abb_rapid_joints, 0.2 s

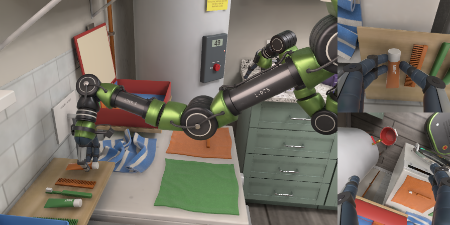R joints -7 7 141 -23 -100 -157, 483 -213 193, 21 1 -98, -87 47 -18, 126, tips 0 -75 146, 12 74 147, -12 74 147. L joints 26 47 57 -41 -106 -91, 619 567 90, 1 1 -100, -59 81 0, 19, tips 0 18 144, 12 -18 146, -12 -18 146. Torso joints 605. Base. Camera -85 963 628, 62 -67 -42, -73 -68 1
T_ROB_R: MoveAbsJ [-7.1,6.6,141.5,-22.6,-100.3,-156.7], vmax, fine, tool0;
T_ROB_R: g_MoveTo 126.1;
T_ROB_R: Set_thumb [0.0,-74.9,145.6];
T_ROB_R: Set_index [11.5,73.7,146.7];
T_ROB_R: Set_middle [-11.5,73.7,146.7];
T_ROB_L: MoveAbsJ [26.5,47.0,57.0,-41.4,-105.8,-91.3], vmax, fine, tool0;
T_ROB_L: g_MoveTo 18.9;
T_ROB_L: Set_thumb [0.0,18.3,144.4];
T_ROB_L: Set_index [11.5,-17.6,146.1];
T_ROB_L: Set_middle [-11.5,-17.8,146.0];
Set_torso [605.4];
Set_base [0.0,0.0,0.0];

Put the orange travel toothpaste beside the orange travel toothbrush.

T_ROB_R: Set_index [11.5,73.6,146.8];
T_ROB_R: Set_middle [-11.5,73.6,146.8];
T_ROB_L: MoveAbsJ [26.3,45.9,60.9,-42.0,-107.7,-92.9], vmax, fine, tool0;
T_ROB_L: g_MoveTo 4.0;
T_ROB_L: Set_thumb [0.0,12.1,142.5];
T_ROB_L: Set_index [11.5,-12.3,144.6];
T_ROB_L: Set_middle [-11.5,-12.3,144.3];
Set_base [0.1,0.1,0.0];
